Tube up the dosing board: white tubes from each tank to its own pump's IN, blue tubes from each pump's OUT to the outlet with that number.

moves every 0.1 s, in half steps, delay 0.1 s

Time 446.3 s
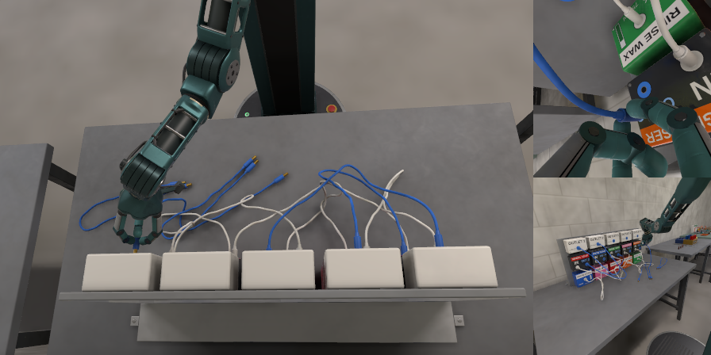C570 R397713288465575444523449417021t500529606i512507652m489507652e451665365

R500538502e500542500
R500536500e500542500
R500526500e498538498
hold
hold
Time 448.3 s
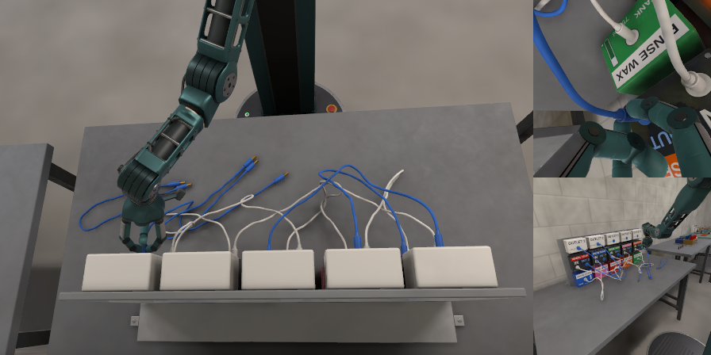C570 R398721284475574438524442422021t500529606i512507652m489507652e447672364

R502500494
hold
R500500500
hold
R500500498
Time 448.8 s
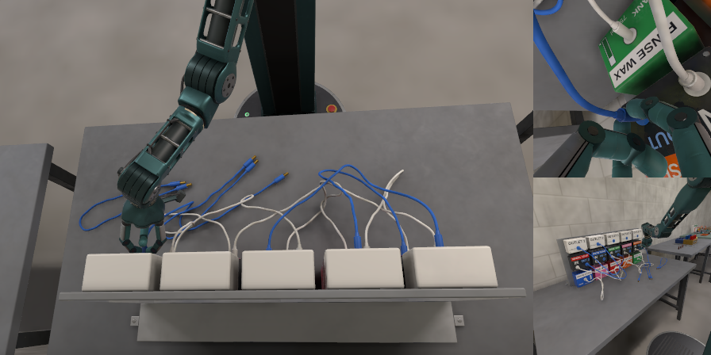C570 R398721284475574438524442422021t500529606i512507652m489507652e447671364

R500500494
R500500488
R500500484
R500500484
hold
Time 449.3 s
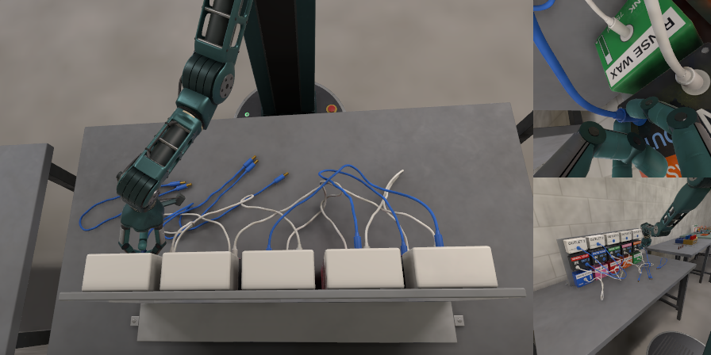C570 R397721281475574438524442422021t500529606i512507652m489507652e447668361

hold
hold
hold
Ri497498497m502499498
Ri512507499m488507499
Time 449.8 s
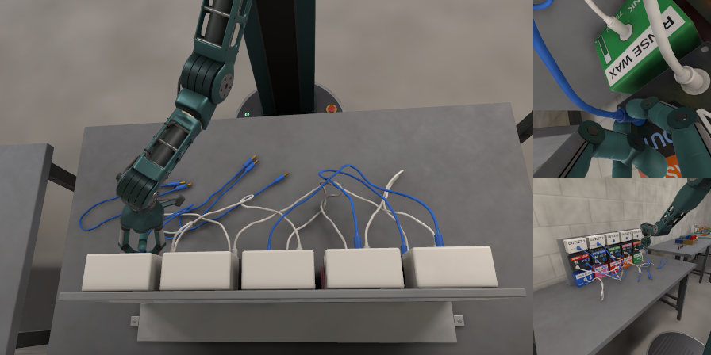C570 R397720281475574438524442422021t500529606i512507652m488507652e447668361

Ri512507498m488507498
Ri512507498m488507498
Ri504502501m496502501
Ri499499502m501499502
Rm503498502
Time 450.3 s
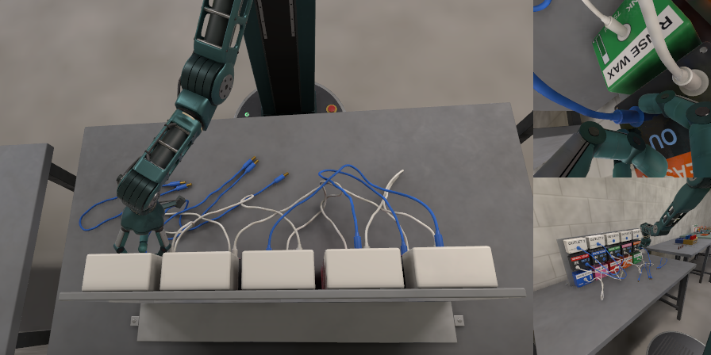C570 R398721280475574438524442422040t500529606i524514651m476514651e447667361

R500500500i497498501m503498501
hold
hold
hold
hold
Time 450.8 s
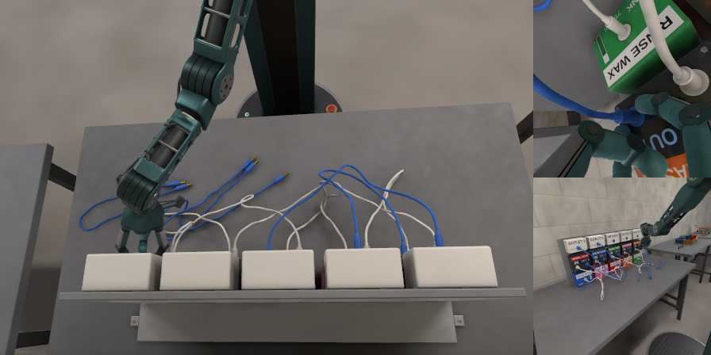C570 R398721280475574438524442422035t500529606i521512652m479512653e447667361

R500502510
R498504522
R497506528
R498504526
R500502516
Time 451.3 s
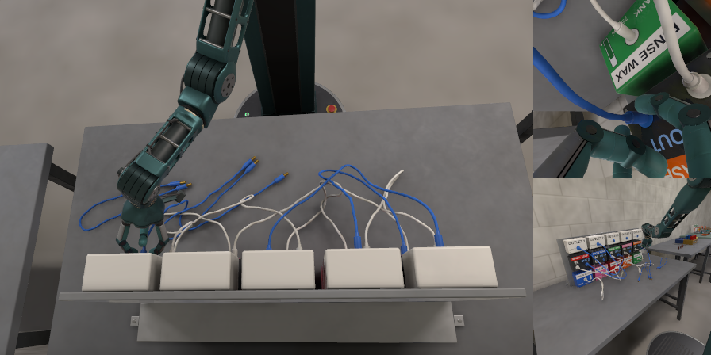C570 R397721284475574438524442422035t500529606i521512652m480512653e447671364

hold
hold
hold
hold
Ri491495501m508495500
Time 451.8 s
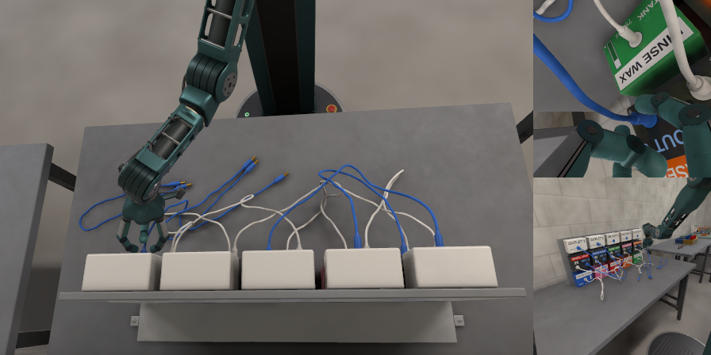C570 R397722286475574438524442422035t500529606i521512652m480512653e448673365

Ri479488490m522487489
Ri476486486m524486486
Ri479488485m521488485
Ri482490486m518490486
Ri482490486
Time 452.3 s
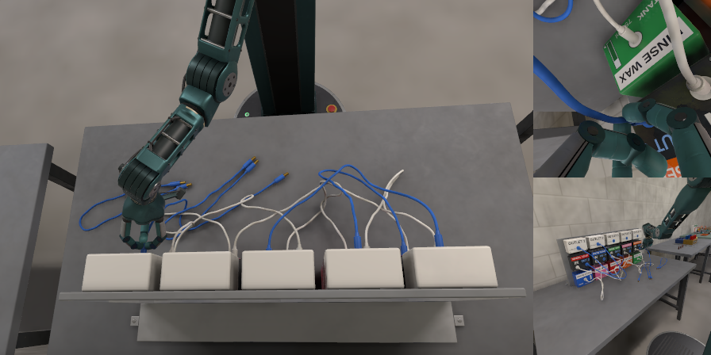C570 R397722286475574438524442422015t500529606i508505648m492505648e448673365

hold
hold
hold
R500500490
R500500482
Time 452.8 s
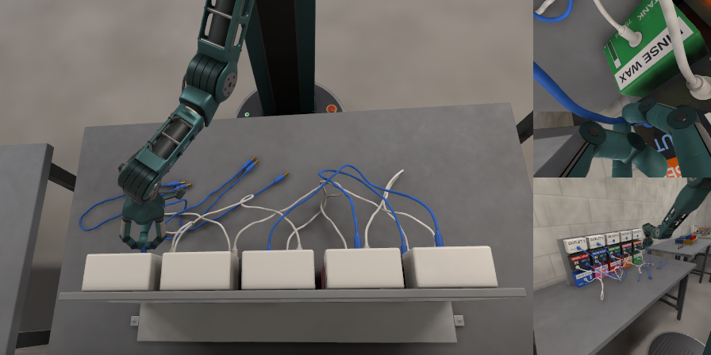C570 R397722285475574438524442422015t500529606i508505648m492504647e447672365

R500500476
R502498474m521488482
R503498466i479488482m521488482
R503498460
R505496460
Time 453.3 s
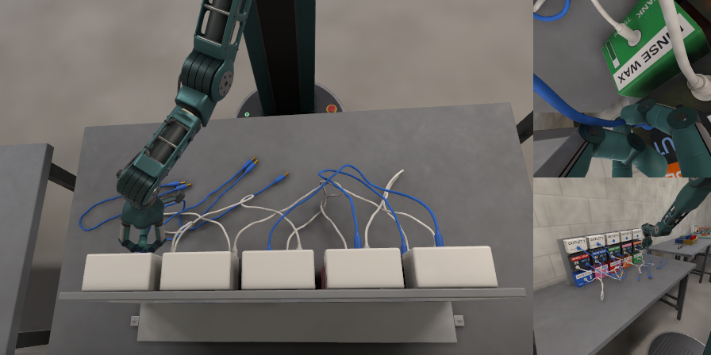C570 R397722284475575439523443421012t500529606i506504645m494503644e446668361

hold
hold
R504494474
R506494484
R506494494
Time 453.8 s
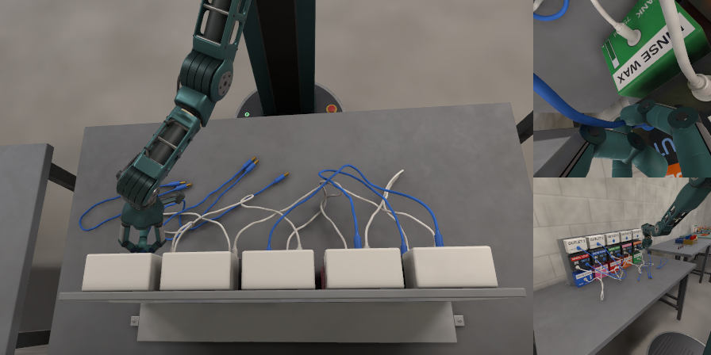C570 R397722283475575439523443421012t500529606i506504644m494503644e446668362

R506494502
R506494504
R504496506i480488483m520488483
hold
R506498504
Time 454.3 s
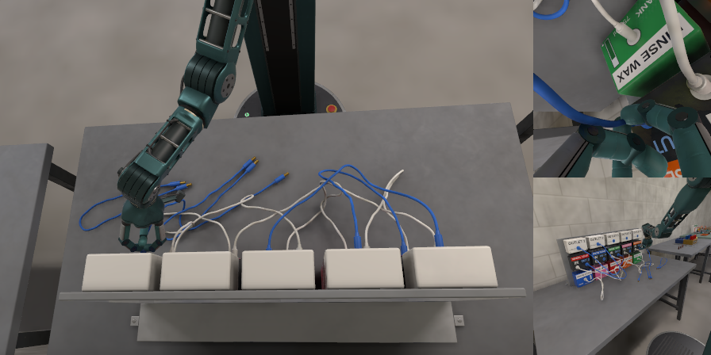C570 R397722284475574438524442422013t500529606i507504645m494504645e447671364

hold
R504498504
R506498504
Ri499500504m502499503
Ri514508508m486508508
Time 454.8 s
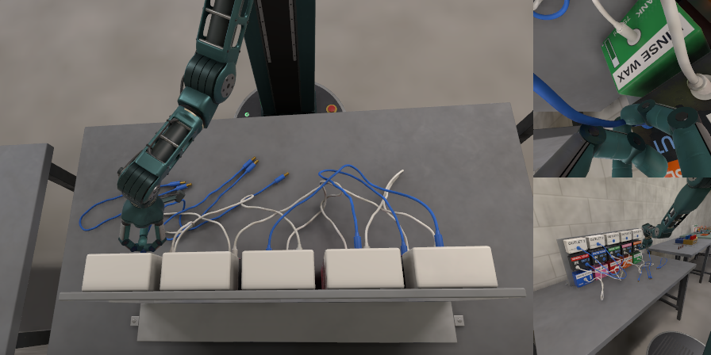C570 R397722284475574438524442422014t500529606i507504647m493504646e447671364

R504498504i513508506
hold
hold
hold
hold
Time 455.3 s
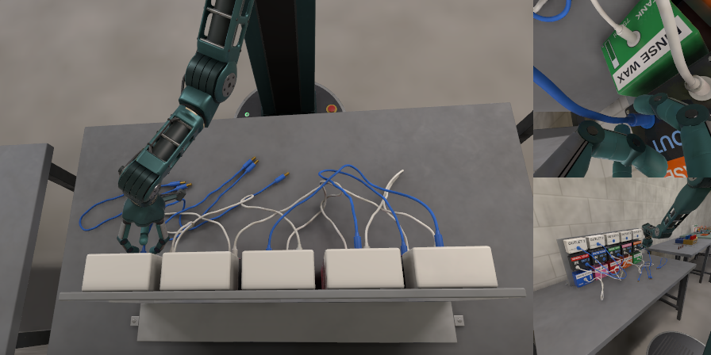C570 R397722284475574438524442422034t500529606i520512653m480511653e447672365

hold
hold
hold
hold
R504490508
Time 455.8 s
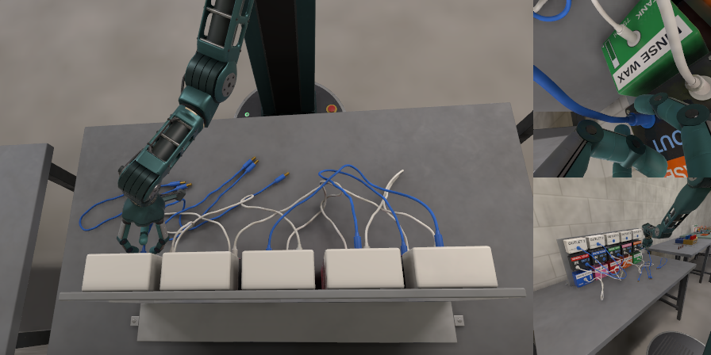C570 R397722285475574438524442422034t500529606i520512653m480511653e447672365

R508478518
R513468530500496500500
R521462538502490498500
R533462549504476496500
R543464555504460496500
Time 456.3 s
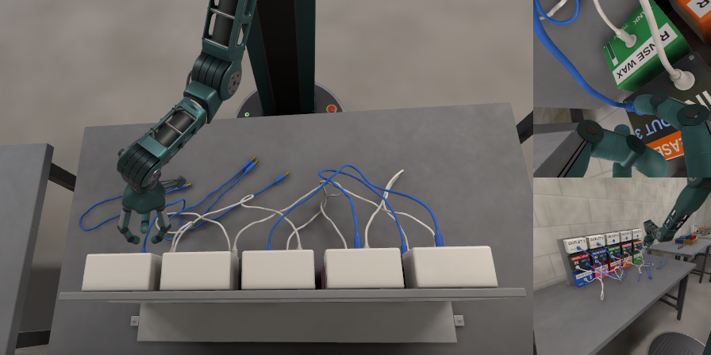C570 R402714293481575437529443423034t500529606i520512653m480511653e450678371

R549474563508446498500
R555484565510436498500
R557496563512432500500
R557504559514430502500
R557510555514428502500
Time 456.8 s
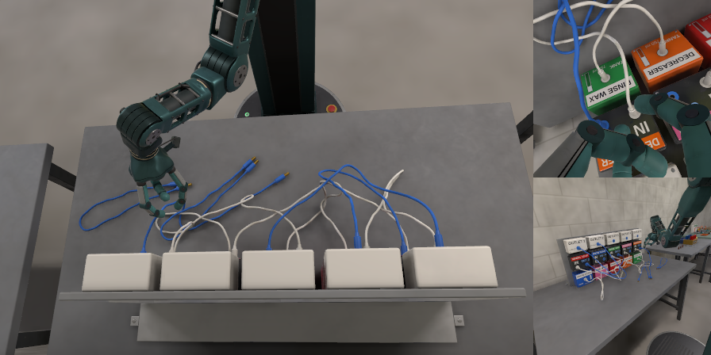C570 R417710309515581443566449445034t500529606i520512653m480511653e452686380

R555516553516428502500
R553522551516428500500
R553524551516428500500
R553526547516428498500
R553532547518428496500
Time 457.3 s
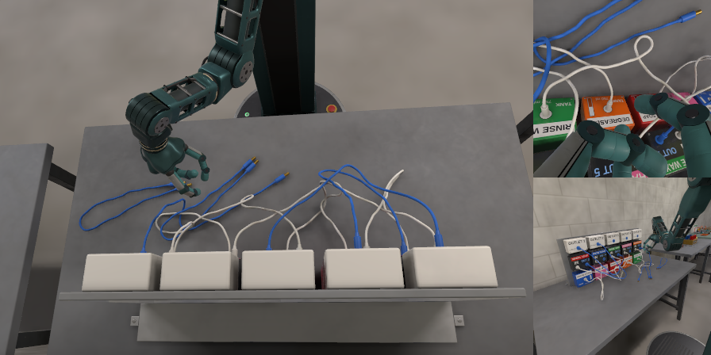C570 R430715322540587470588454485034t500529606i520512653m480511653e454688384

R549536545518430494500
R549540543518430492500
R549546543518430490500
R547550541518432490500
R543556539516436488500
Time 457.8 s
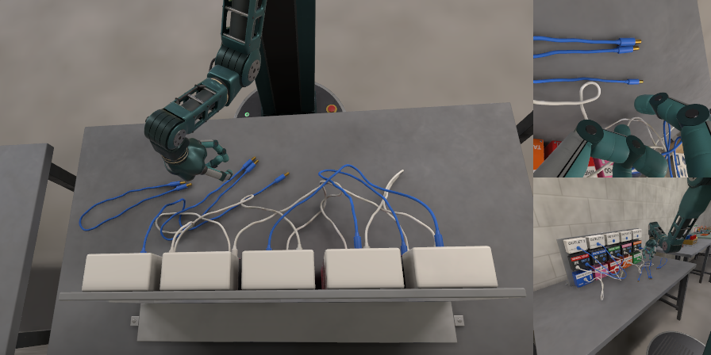C570 R444726334551585514579447531034t500529606i520512653m480511653e458690385

R539560535514442488500
R532566527512456490500
R522566518508470492500
R510558508
R502546502
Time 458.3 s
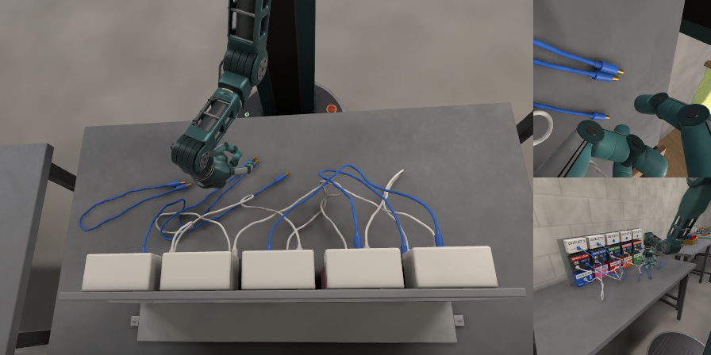C570 R452743342546577544556436553034t500529606i520512653m480511653e462692386

R500526500
hold
R500500500
hold
R500502500
R506510498500498500500
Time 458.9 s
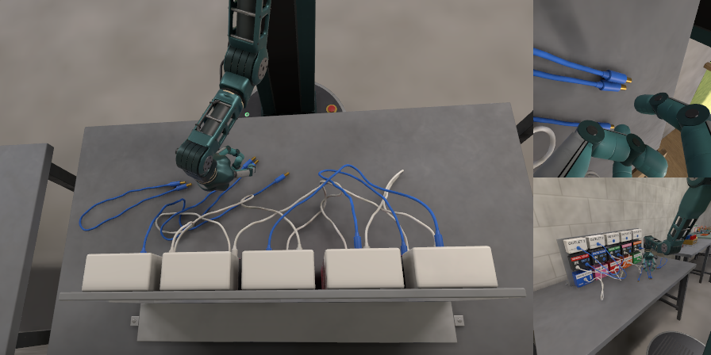C570 R452746342546577543557437553034t500529606i520512653m480511653e462692387

R512520496500496500500
R516526494500494500500
R514528494500494500500
R510528496
R504526498
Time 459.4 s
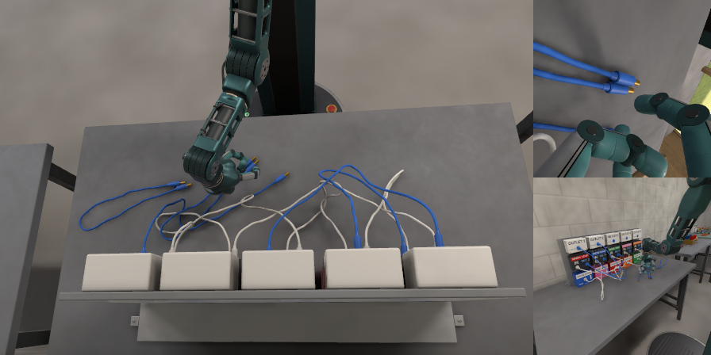C570 R454751341545577545554436555034t500529606i520512653m480511653e464692386

R500526500
R498524500
R494518504
R490512508
R490512512
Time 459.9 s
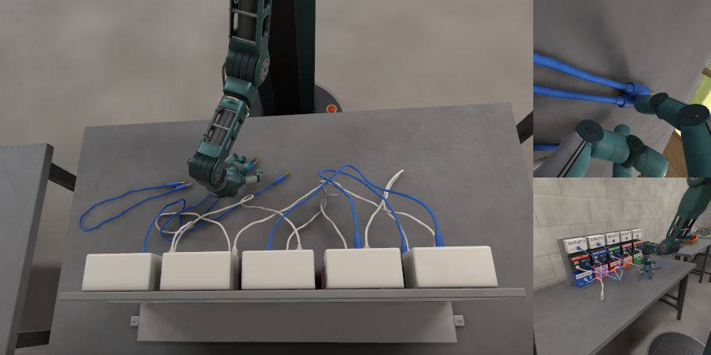C570 R454758342545577545554436555034t500529606i520512653m480511653e463691385

R490514512
R494512508i502501500
hold
hold
hold
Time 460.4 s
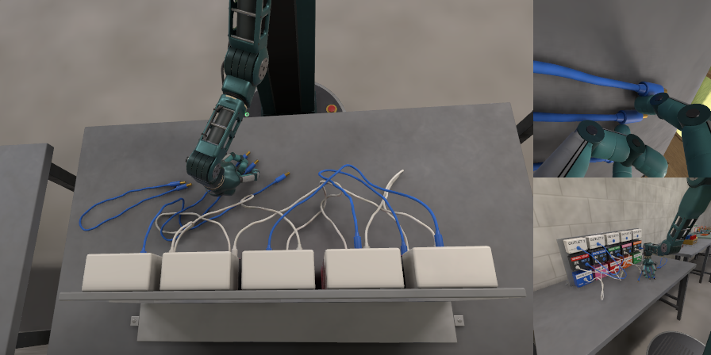C570 R452760343545577545554436555034t500529606i521512652m480511653e463692386

Ri500500501
Ri486492499m516491496
Ri482490495m518489494
Ri481489493m519489493
Ri478487487m519489489
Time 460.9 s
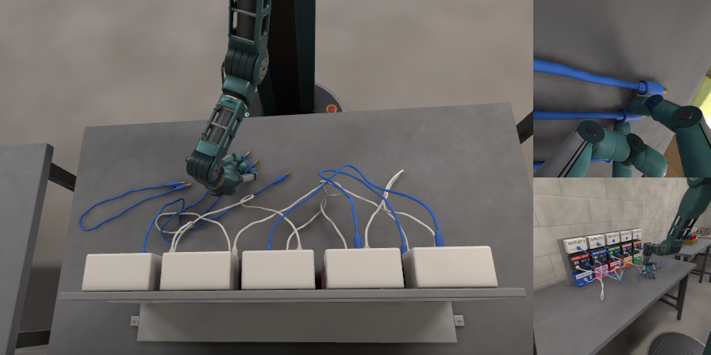C570 R453759344545577545554436555022t500529606i514508653m489506651e463692386

Ri477487484m520488487
Ri477487484
hold
hold
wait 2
R500500500
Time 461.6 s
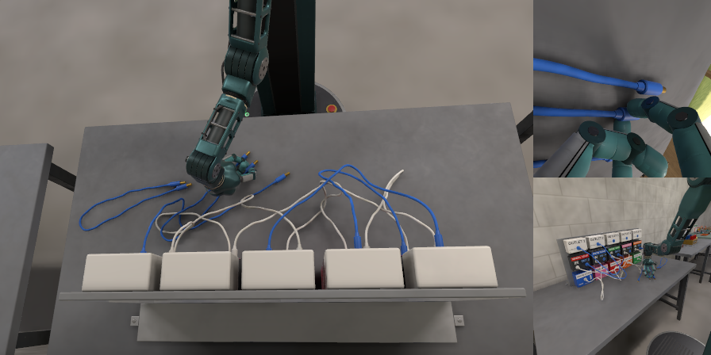C570 R453759344545577545554436555021t500529606i513507652m490506651e463692386

R500488500e500484502
R500470498e500464500
R500452498e500452500
R500446500e500454502
R500448502e500456502
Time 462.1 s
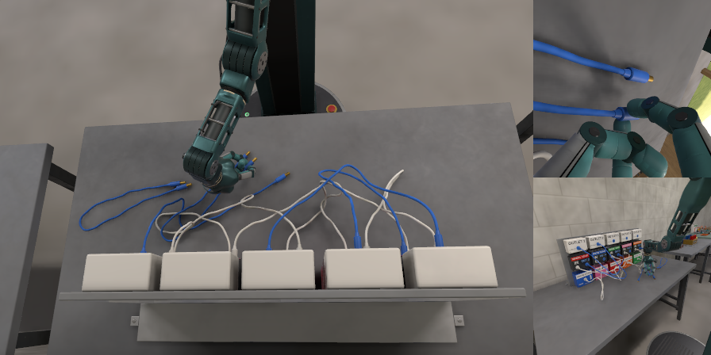C570 R453751343545577545554437555020t500529606i513507652m490506651e463684387

R500458502e500456500
R500474500e498462498
hold
hold
hold
